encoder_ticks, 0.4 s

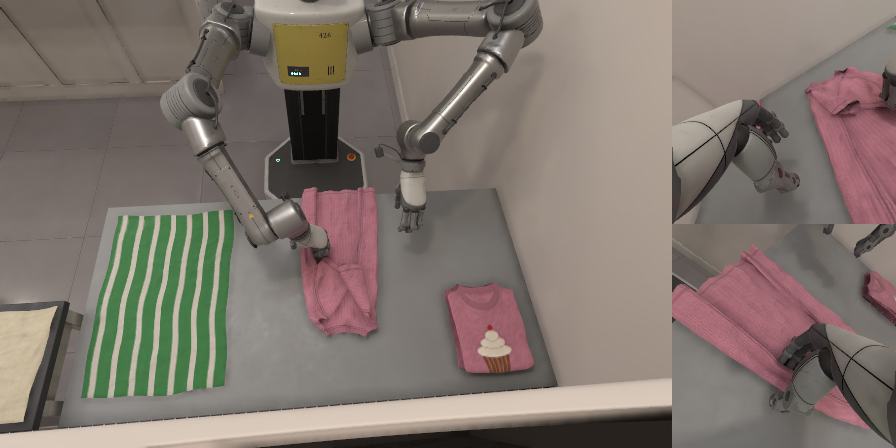R joints 103 31 -128 67 -27 47 112, 665 -49 831, -4 -34 -94, 0 94 -34, 50, tips 13 18 134, 25 83 135, 6 84 135, -11 85 131. L joints 116 66 -123 111 -117 42 -88, 628 227 924, 8 -7 -99, -99 -10 -7, 59, tips 12 -13 134, 24 -89 135, 6 -89 135, -11 -89 131. Torso joints 626. Base. Camera 1099 -16 1844, -44 6 -89, 7 100 3
3218,2404,592,2812,1745,2582,3327,50,13,18,134,25,83,135,6,84,135,-11,85,131,3372,2796,649,3312,711,2530,1048,59,12,-13,134,24,-89,135,6,-89,135,-11,-89,131,626,0,0,2048

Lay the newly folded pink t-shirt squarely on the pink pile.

3205,2420,607,2822,1749,2569,3311,46,13,21,134,25,80,135,6,80,135,-11,82,131,3372,2795,649,3312,712,2531,1048,60,13,-12,134,24,-89,135,6,-89,135,-11,-89,131,626,0,0,2048
